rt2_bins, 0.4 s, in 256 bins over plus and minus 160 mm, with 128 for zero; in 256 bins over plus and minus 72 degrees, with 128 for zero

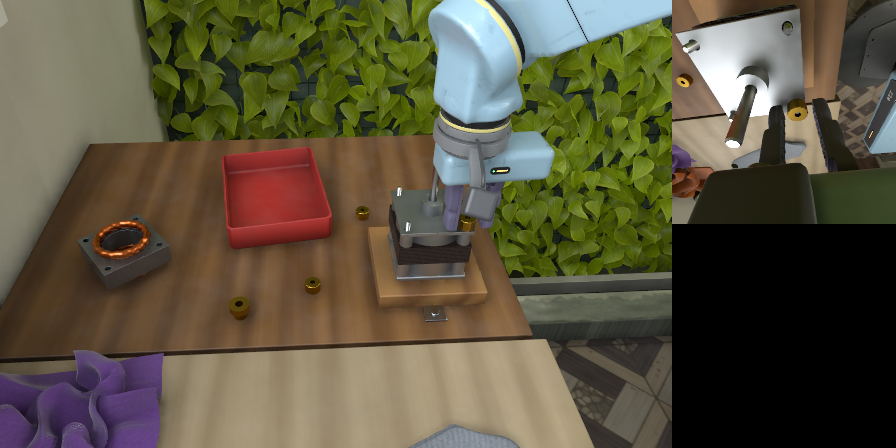R 464 -228 106, 0 1 -100, -100 -6 0, 26. Camera 618 214 463, -5 -77 -63, -100 6 1

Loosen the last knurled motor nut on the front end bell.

0 124 121 128 127 128 38 164
